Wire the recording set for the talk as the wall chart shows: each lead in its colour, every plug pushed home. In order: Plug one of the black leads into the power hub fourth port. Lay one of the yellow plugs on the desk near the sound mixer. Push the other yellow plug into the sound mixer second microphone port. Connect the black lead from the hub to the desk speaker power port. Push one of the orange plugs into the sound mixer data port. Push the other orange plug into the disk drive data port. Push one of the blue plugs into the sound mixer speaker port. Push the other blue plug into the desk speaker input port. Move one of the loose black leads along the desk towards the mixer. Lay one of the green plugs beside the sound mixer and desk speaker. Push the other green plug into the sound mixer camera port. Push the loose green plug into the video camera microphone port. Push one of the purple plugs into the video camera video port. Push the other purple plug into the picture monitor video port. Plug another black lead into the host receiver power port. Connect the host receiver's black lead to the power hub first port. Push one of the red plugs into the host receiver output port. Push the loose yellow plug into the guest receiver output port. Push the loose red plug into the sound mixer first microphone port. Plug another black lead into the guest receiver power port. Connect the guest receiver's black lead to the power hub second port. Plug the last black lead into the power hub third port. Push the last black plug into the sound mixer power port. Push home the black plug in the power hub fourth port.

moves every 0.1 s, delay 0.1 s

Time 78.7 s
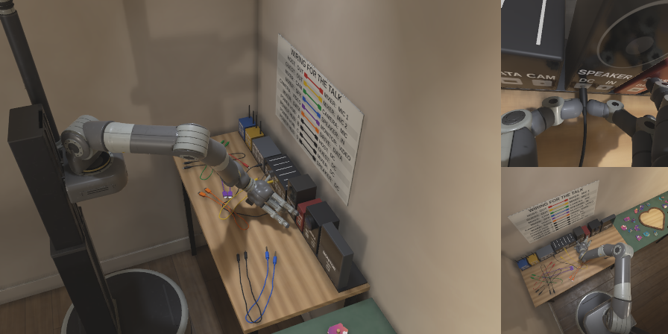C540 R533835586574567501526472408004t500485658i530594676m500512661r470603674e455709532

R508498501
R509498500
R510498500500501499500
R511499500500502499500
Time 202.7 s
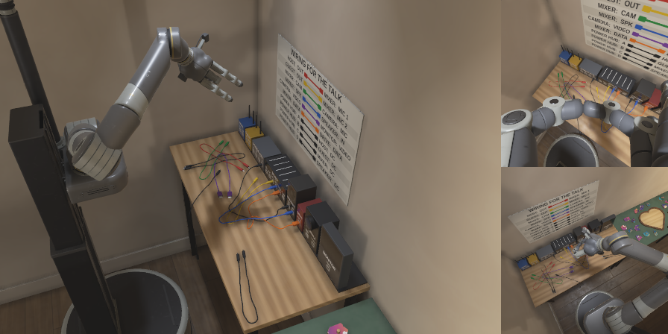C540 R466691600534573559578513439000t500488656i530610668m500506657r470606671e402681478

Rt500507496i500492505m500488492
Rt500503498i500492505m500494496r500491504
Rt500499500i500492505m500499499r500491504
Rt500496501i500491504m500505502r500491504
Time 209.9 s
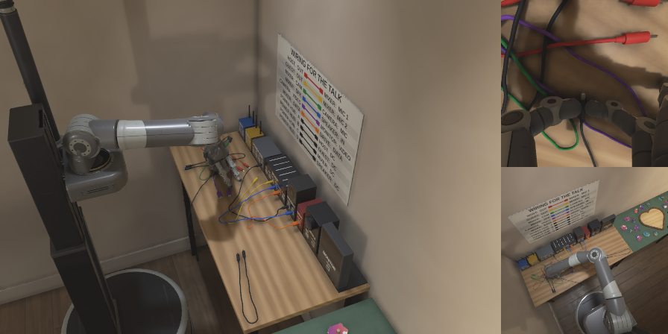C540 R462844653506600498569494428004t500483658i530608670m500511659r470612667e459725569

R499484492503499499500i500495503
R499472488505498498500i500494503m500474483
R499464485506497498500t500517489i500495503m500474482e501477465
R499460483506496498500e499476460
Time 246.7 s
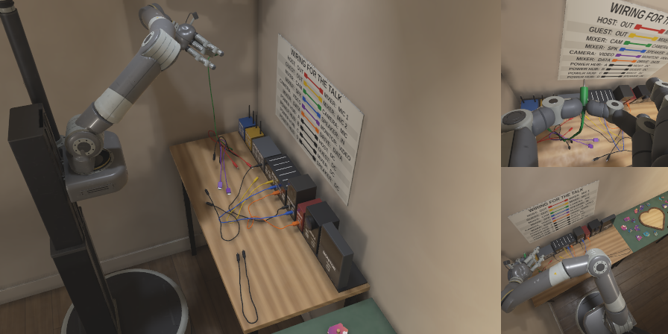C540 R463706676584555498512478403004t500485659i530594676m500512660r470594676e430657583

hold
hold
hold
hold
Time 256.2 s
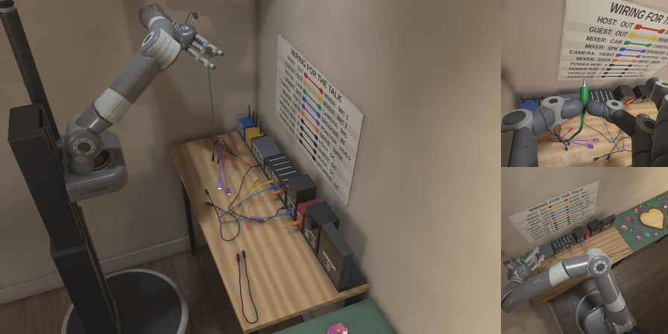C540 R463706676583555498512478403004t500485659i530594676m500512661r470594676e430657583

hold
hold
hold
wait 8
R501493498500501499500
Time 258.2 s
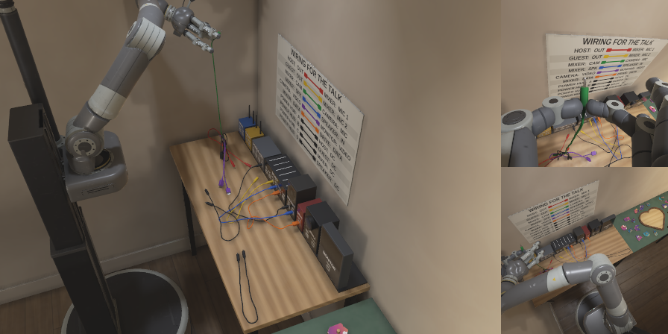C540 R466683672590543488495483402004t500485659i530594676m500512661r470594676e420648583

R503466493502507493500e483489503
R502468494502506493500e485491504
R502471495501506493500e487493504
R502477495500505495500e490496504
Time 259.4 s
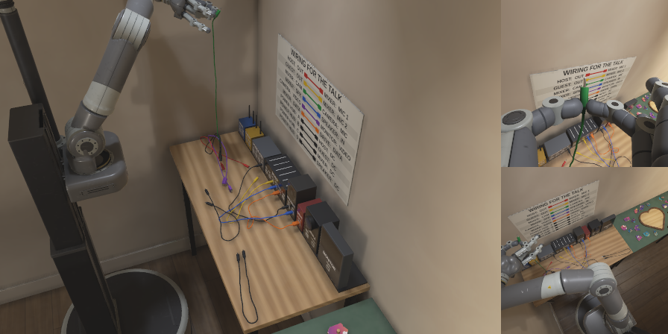C540 R467662667593529476479488403004t500485659i530594676m500512661r470594676e409641585

hold
hold
hold
hold
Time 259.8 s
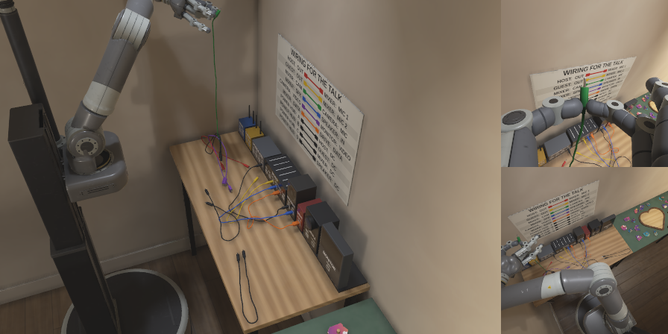C540 R467662667593529476479488403004t500485659i530594676m500512661r470594676e409641585

hold
hold
R498488500502499498500
R496476500504499497500
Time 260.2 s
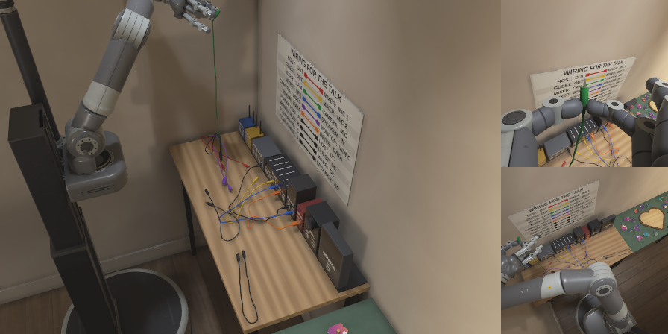C540 R467662668593529476479489403004t500485659i530594676m500512661r470594676e409641585

R495468498505500496500e494495496
R495466498504499495500e495496496
R497469499504499496500e494496496
R497474499504500496500e495496498
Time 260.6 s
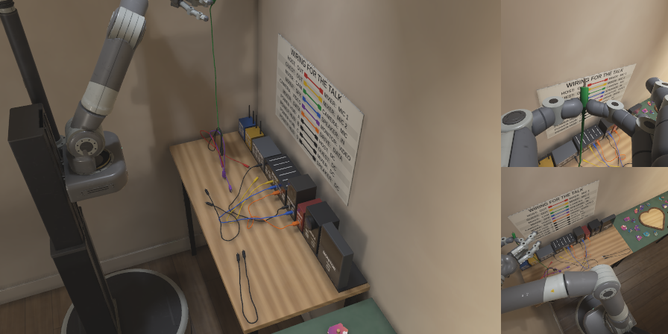C540 R465648667595525479480496402004t500485659i530594676m500512661r470594676e407639583

R497484499e497498499
hold
hold
hold
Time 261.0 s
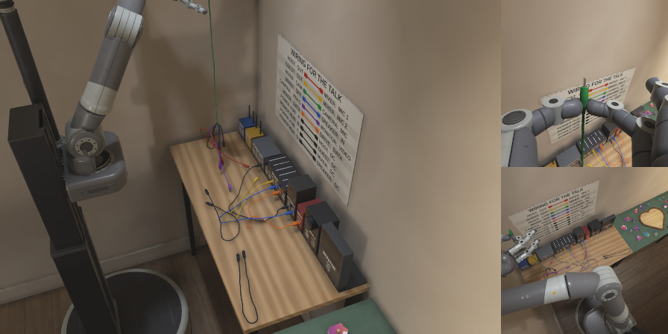C540 R465642667595523480480500402004t500485659i530594676m500512661r470594676e405638583

hold
hold
hold
hold
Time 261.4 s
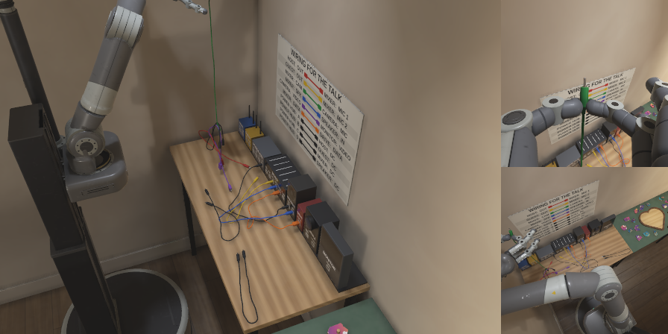C540 R465642667595523480480500402004t500485659i530594676m500512661r470594676e405638583

hold
hold
hold
hold
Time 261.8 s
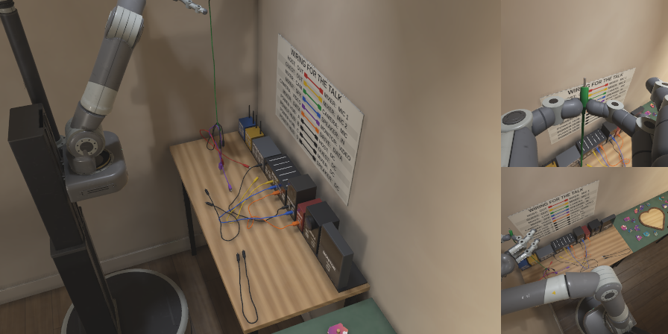C540 R465642667595523480480500402004t500485659i530594676m500512661r470594676e405638583

hold
hold
hold
hold
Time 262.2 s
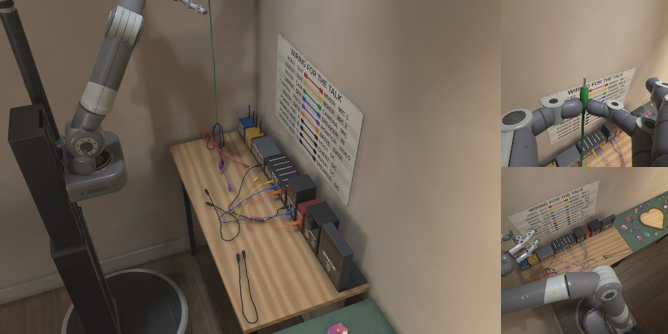C540 R465642667595523480480500402004t500485659i530594676m500512661r470594676e405638583

hold
hold
hold
hold
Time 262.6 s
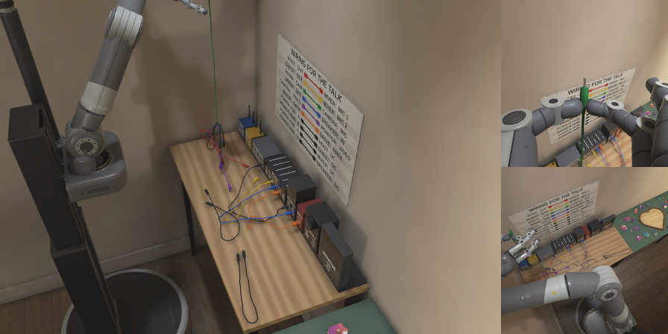C540 R465642667595523480480500402004t500485659i530594676m500512661r470594676e405638583

hold
hold
hold
R500519500
R500539500e504501497
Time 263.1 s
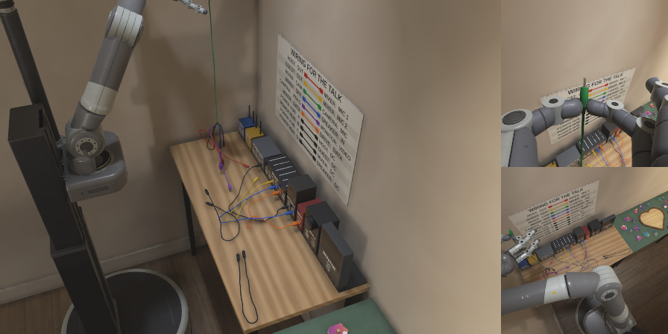C540 R465643667595523480480500402004t500485659i530594676m500512661r470594676e405638583

R500550500e507503499
R501554500e507504502
R500555499e507506505
R499546500e506506505
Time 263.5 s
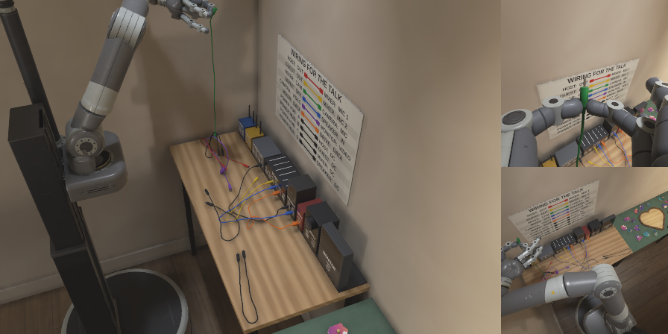C540 R465663667596522480480500402004t500485659i530594676m500512661r470594676e407639583

R500498500e500500499
R500457500e494494494
R499490498e499498498
R499537499e506505504
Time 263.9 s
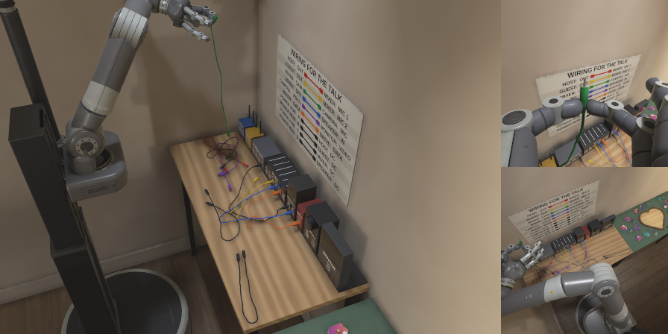C540 R465663667595522480479500402004t500485659i530594676m500512661r470594676e408640583

R502509502e501501500
R501455501e493495495
R497442497e492494495
R498459497t500517487m500473481e495497497
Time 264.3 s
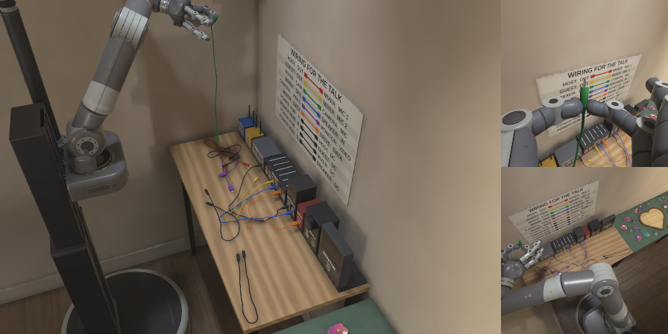C540 R465663668595522480479499402004t500485659i530594676m500512661r470594676e407639583

R502481501
R502495502
Rt500516489m500475483r500500501
Rt500513491i500497501m500480487r500497502
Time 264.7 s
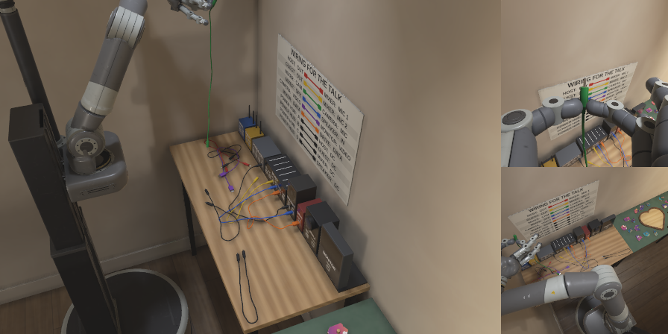C540 R465652667595523480479500402004t500485659i530594676m500512661r470594676e406639582

Rt500510493i500495502m500485491r500495502
Rt500509494i500498501m500487492r500498501
R501501500i500501500r500501500
Rr500503499
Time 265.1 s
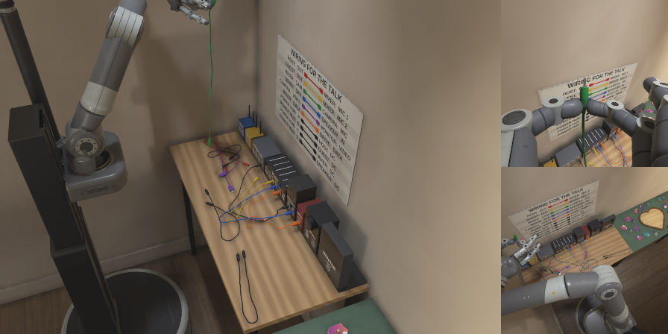C540 R465652667595523480480500402004t500485659i530591678m500512661r470591678e406639582

hold
Ri500501499
hold
R500500500
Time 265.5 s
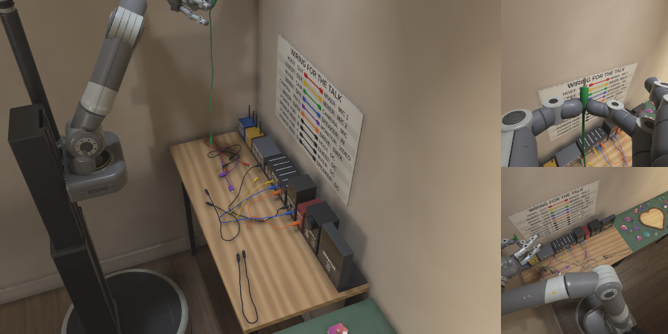C540 R465652667595523480480500402004t500485659i530593677m500512661r470593677e406639582

hold
hold
hold
hold
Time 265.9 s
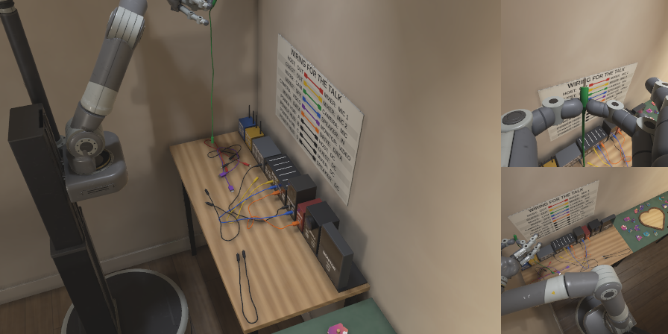C540 R465652667595523480479500402004t500485659i530593676m500512661r470594677e406639582

hold
hold
hold
hold
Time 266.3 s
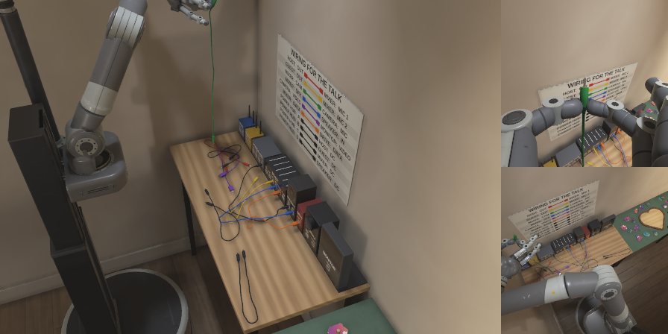C540 R465652667595523480479500402004t500485659i530593676m500512661r470594677e406639582

hold
hold
hold
hold
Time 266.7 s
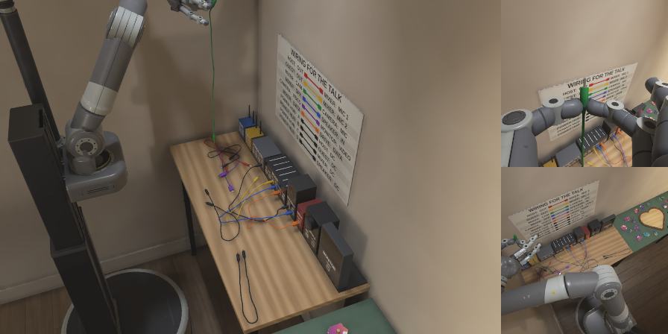C540 R465652667595523480480500402004t500485659i530593676m500512661r470594677e406639582

hold
hold
hold
Rt500508495i500501500m500486491r500501499
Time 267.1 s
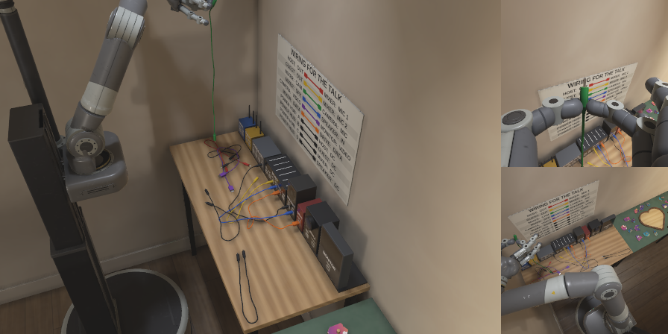C540 R465652667595523480480500402004t500485659i530593676m500512661r470594677e406639582

hold
hold
hold
hold
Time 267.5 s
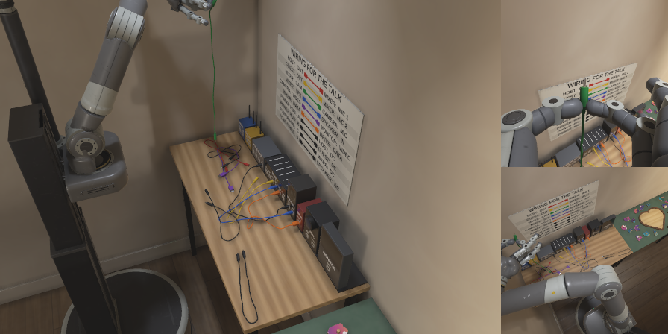C540 R465652667595523480479500402004t500485659i530595676m500512661r470594676e406639582

hold
hold
hold
hold
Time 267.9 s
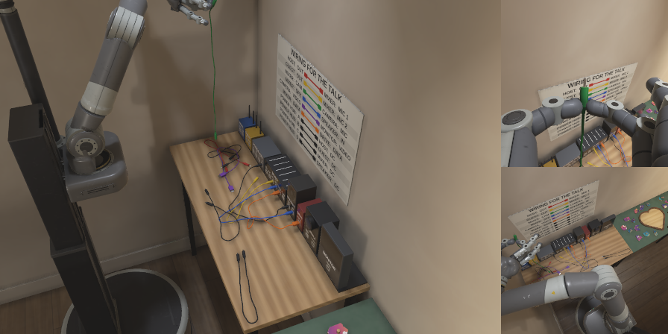C540 R465652667595523480479500402004t500485659i530595676m500512661r470594676e406639582

hold
hold
hold
hold
